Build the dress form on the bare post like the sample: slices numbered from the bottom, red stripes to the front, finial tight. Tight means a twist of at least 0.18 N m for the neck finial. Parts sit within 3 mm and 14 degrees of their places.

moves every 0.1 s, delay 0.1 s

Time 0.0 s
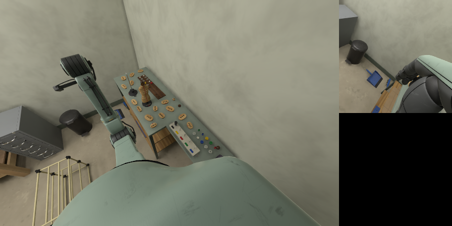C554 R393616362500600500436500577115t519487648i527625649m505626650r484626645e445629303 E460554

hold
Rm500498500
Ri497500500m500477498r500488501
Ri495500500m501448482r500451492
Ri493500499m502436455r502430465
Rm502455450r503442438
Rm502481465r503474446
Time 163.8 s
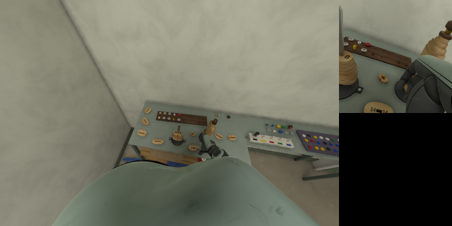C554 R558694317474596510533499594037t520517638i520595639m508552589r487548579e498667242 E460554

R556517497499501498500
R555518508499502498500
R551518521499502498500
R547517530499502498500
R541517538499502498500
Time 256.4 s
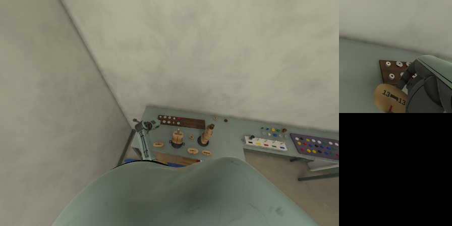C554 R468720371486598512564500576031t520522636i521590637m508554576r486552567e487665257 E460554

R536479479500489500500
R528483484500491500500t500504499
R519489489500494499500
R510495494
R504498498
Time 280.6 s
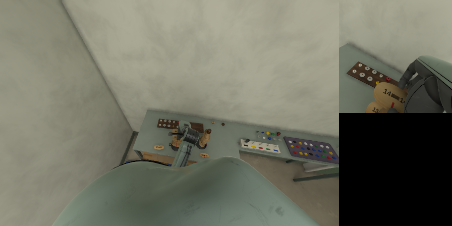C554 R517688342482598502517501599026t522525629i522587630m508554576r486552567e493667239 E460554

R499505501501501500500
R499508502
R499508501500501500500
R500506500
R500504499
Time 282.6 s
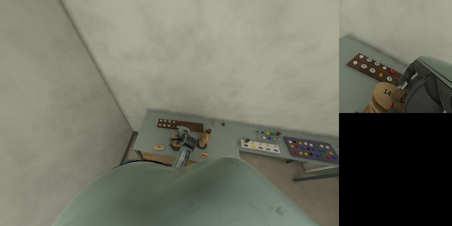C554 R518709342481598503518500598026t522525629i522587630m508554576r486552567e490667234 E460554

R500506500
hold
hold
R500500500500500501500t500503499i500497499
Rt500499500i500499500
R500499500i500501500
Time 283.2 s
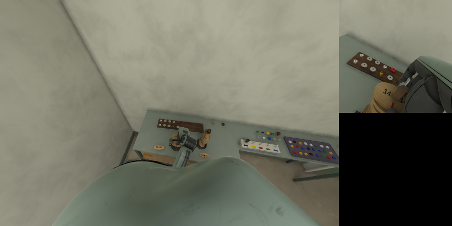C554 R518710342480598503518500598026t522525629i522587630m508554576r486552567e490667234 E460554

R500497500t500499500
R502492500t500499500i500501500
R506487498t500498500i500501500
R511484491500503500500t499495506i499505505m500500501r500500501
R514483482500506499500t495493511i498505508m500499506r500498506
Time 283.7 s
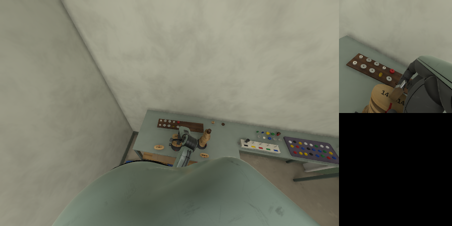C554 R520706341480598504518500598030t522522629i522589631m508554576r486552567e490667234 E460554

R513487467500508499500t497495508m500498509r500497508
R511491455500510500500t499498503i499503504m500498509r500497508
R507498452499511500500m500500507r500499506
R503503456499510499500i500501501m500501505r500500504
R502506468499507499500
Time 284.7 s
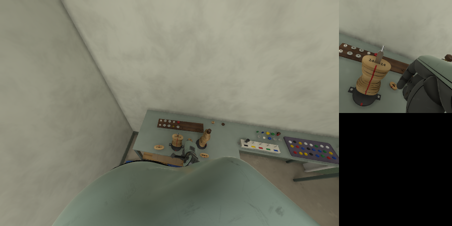C554 R526703314482598508541500591038t520516638i520596640m508553589r487548580e472662216 E460554

B500500502
B500500508
B500500517
B500500527
R499499500 B500500535
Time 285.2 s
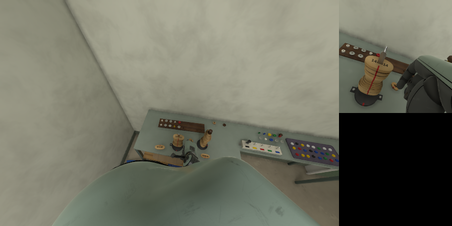C554 R526703314482598507540500591038t520516638i520596640m508553589r487548580e473662216 E460554

B500500543
B500500549
B500500555
B500500559
B500500562
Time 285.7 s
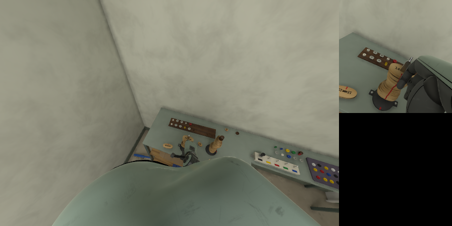C554 R526703314482598507540500591038t520516638i520596640m508553589r487548580e473662215 E460554

R499500500 B500500564
B500500565
B500500564
B500500562
B500500559
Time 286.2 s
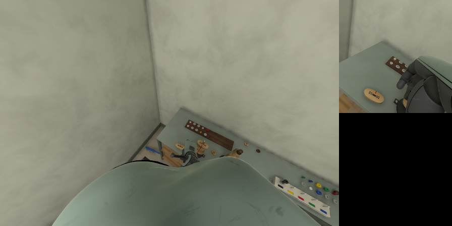C554 R526703314482598507540500591038t520516638i520596640m508553589r487548580e473662215 E460554

B500500554
B500500548
B500500542
R501500500 B500500535
B500500526
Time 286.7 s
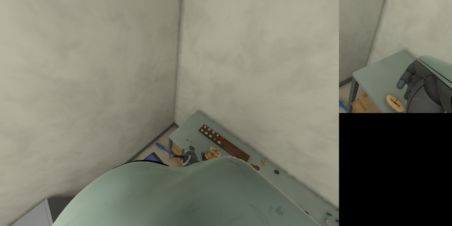C554 R526703314483598507540500591038t520516638i520596640m508553589r487548580e473662215 E460554

B500500517
R501500499 B500500508
hold
R500500500
hold
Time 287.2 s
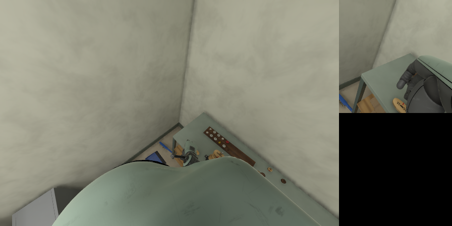C554 R526703313482598507540500591038t520516638i520596640m508553589r487548580e472662216 E460554

hold
R506508502500501500500
R512517505500503500500
R520528508500505500500
R527537510500507499500
R531543512500508499500
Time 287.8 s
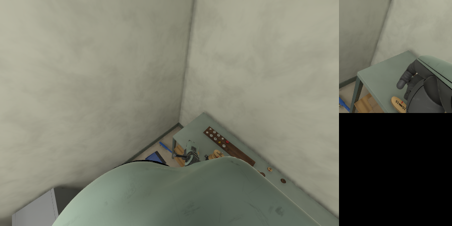C554 R533712316483598508545501589038t520516638i520596640m508553589r487548580e475664221 E460554

R532545513500509499500
R533546512500509499500
R533545512500509499500
R531542512500508499500
R527538510500507499500
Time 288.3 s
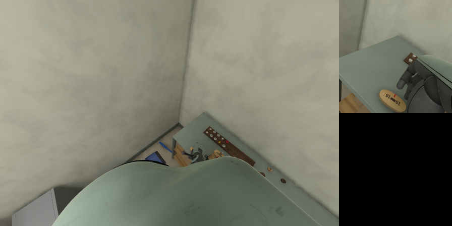C554 R550737323484598510559501581038t520516638i520596640m508553589r487548580e486667232 E460554

R521529507500506498500
R513518505500504498500
R506508502
hold
R500500500
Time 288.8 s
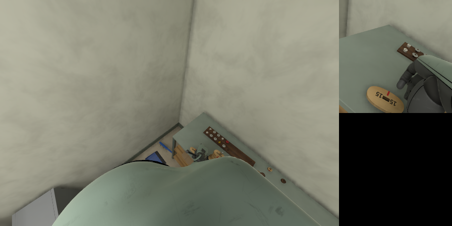C554 R558748326486598512564500577038t520516638i520596640m508553589r487548580e491667237 E460554

hold
hold
hold
R499500500
hold
hold
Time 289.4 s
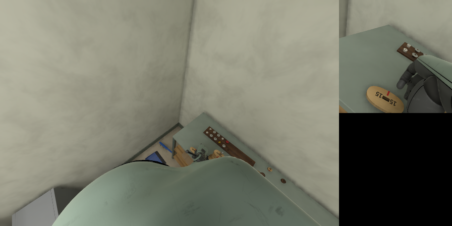C554 R558748326486598512564500577038t520516638i520596640m508553589r487548580e491667237 E460554

hold
R498505503t501504494i501497494
R496510507t502507490i502493490
R497515507t502510492i502491492
R498518506501501500500t502510496i502491497
R499516503t501509499
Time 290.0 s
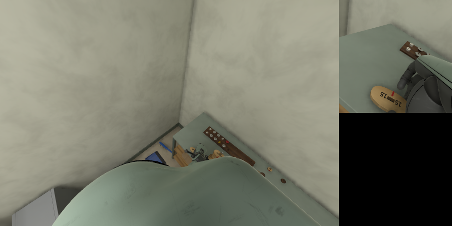C554 R557753329486598512565500576025t522525629i522587631m508553589r487548580e493667239 E460554

R499511501500500500500i500495500
R500506499t499494502i500498499
Rt499496502i500496498m500500498r500500498
R499503499t499499501i501494498m500500496r500500496
hold
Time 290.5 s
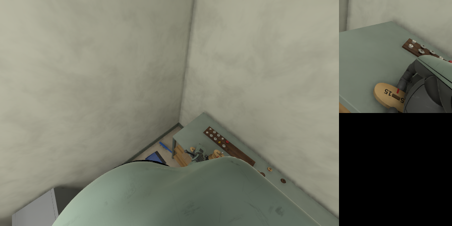C554 R557757330486598512565500576023t522526629i523584630m508553588r487549579e494667240 E460554

Rt500503499i501493499m500500496r500500496
R499502499t500504499m500500496r500500497
R499501499m500500496r500500497
R499499499t500503499i501493498m500500496r500501497
R499492499
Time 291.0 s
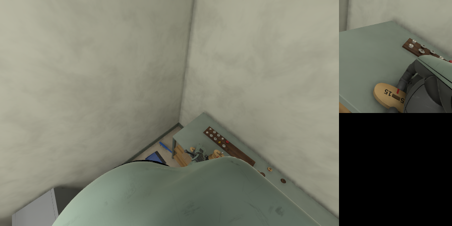C554 R557757330486598512565500576021t522527629i523583631m508553582r487549573e494667240 E460554

R499483501500498500500m500500496r500501497
R499479507500490500500
R499480513500481500500m500501497r500501497
R500481518500473500500
R500480521500469500500
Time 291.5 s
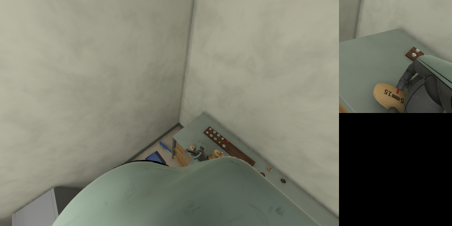C554 R556748333484598509548500588022t522527629i523583631m508553576r487550569e497667243 E460554

R500479522500468501500r500501499
R499478522500467501500
R498477522500467501500
R498478522500468501500
R498479521500470501500
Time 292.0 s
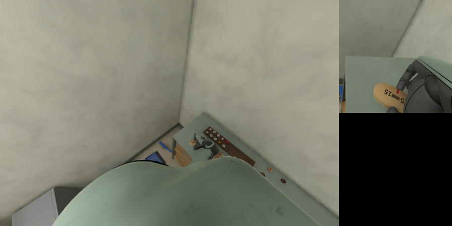C554 R555736344482598498489500599022t522527629i523583631m508554576r486551567e514663260 E460554

R499481519500472501500
R499485514500479501500
R499490509500487501500
R499495504500493500500
hold
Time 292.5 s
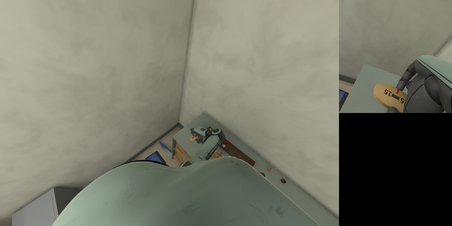C554 R554729352484598491452500588022t522527629i523583631m508554576r486551567e524657272 E460554

hold
hold
R500502500
R500508500e500509500
R500516500e500518500
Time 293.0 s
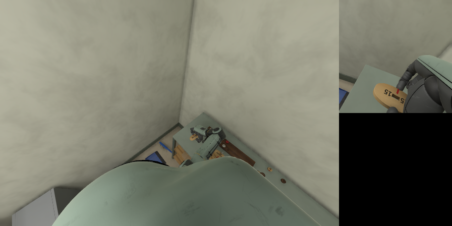C554 R554729352484598491451500587022t522527629i523583631m508554576r486551567e524658272 E460554

R500523499e500522500
R500526500e501520501
R500523500e501520501
R500521500e500520500
R500518500e500520499
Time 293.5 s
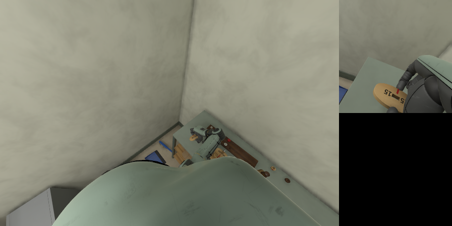C554 R554730352484598491451500587022t522527629i523583631m508554576r486551567e525658272 E460554

R500511500e499520499
R500503500
hold
hold
hold
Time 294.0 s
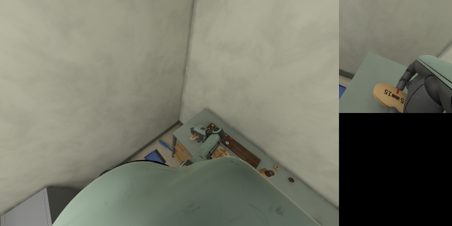C554 R554728352484598491451500587022t522527629i523583631m508554576r486551567e524657272 E460554

hold
R500504501500494500500
R501508502500488500500
R502510503500485500500
R502511503500483500500
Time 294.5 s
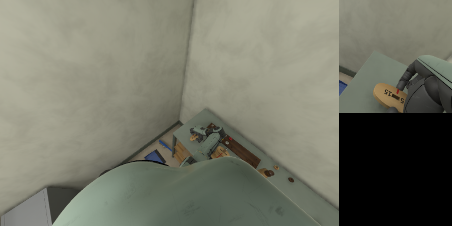C554 R555731352486598489439500579022t522527629i523583631m508554576r486551567e529653277 E460554

R501513502500487500500
R500514501500493500500
R500514500500497500500
R500512500
R500507500
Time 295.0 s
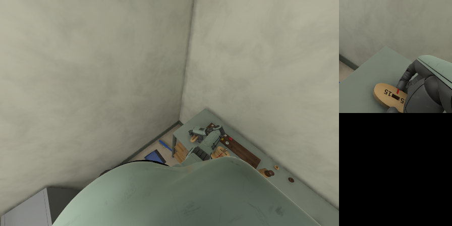C554 R555739353487598487429500570022t522527629i523583631m508554576r486551567e536645286 E460554

hold
hold
Rt499501499i500496499
Rt501500500i500499500
R500500500t500499500i500501500
R500497500t500499500
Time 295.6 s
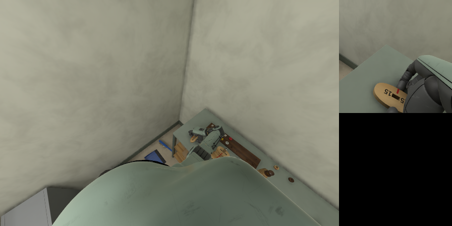C554 R555739353487598487429500570023t523526629i522584631m508554576r486551567e536645286 E460554

R500491500t500499500i500501500
R499485500500502500500t500498500i500501500
R499484499500507500500t498495502i499505500m500500501r500500501
R499487499500513500500t496492508i498509505m500499506r500498506
R499491499500518500500t497494507i498508506m500500507r500497508
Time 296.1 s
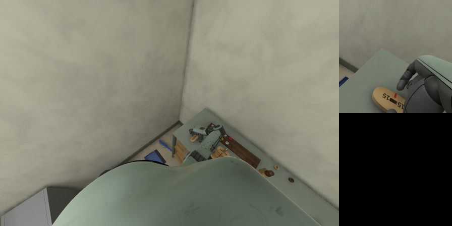C554 R555732353486598489436500577032t521521632i521590632m508553578r487551569e530651279 E460554

R499495499500520500500t497498503m500500507r500497508
R498497499500522501500m500500507r500499506
R498497499500523501500m500499506r500500504
R499496498500524500500t501500500
R499495498500526499500t502500500m500500502
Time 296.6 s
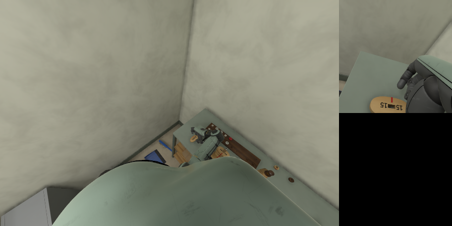C554 R554730353482598495474500597035t519519635i520594637m508552589r487548579e519660266 E460554

R498496498500527500500r500500501
R497496498500527500500
R498497499500528499500
R498497499500528499500
R499497498501527500500
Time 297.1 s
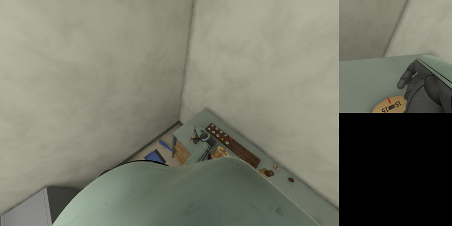C554 R553728352482598504526500596035t520519635i520594637m508553590r487548580e505665254 E460554

R499497498501525500500
R499498499500519500500
R499499500500513500500
R499500500500507500500
hold
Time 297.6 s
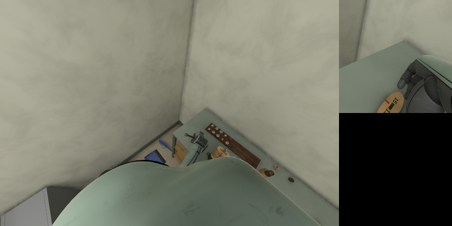C554 R553727352484598511555500583035t520519635i520594637m508553590r487548580e499667248 E460554

hold
hold
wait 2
R500495500e500495500
R500487500e500487500
R500480500e500481500
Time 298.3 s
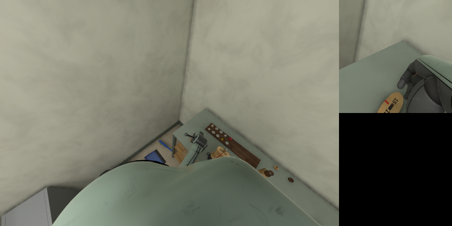C554 R553726352484598511555500583035t520519635i520594637m508553590r487548580e499667248 E460554

R500476499e500479500
R500475499e500479500
R500477500e500479500
R500480500e500479501
R500485500e500479501
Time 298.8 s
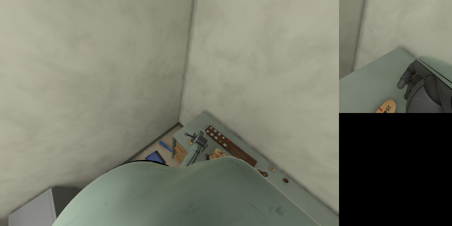C554 R553725352484598510555500583035t520519635i520594637m508553590r487548580e499667248 E460554

R500492500e500486501
hold
hold
hold
hold
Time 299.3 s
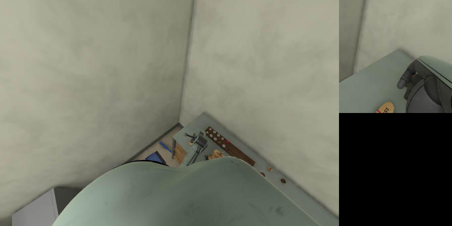C554 R553727352484598511555500583035t520519635i520594637m508553590r487548580e499667248 E460554

R500502500500505500500
R500505499500511500500
R498507499500517500500
R498509498500521500500
R498509499500523499500
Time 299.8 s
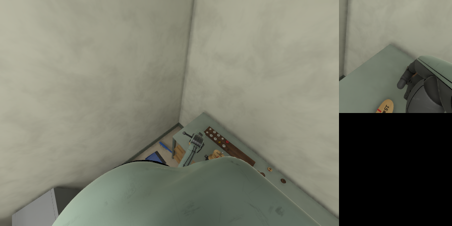C554 R553730351487598514573500568035t520519635i520594637m508553590r487548580e497667246 E460554

R498509499500523499500
R499509500500523500500
R499510500500523500500
R498510500500524500500
R497510499500525500500
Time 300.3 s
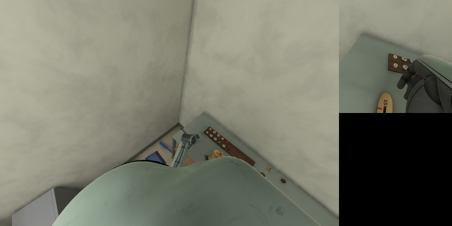C554 R552735351495598518596500530035t520519635i520594637m508553590r487548580e497667249 E460554

R497511499500527500500
R497512500499529500500
R497512500499530500500
R498513500500531501500
R498513500500531501500
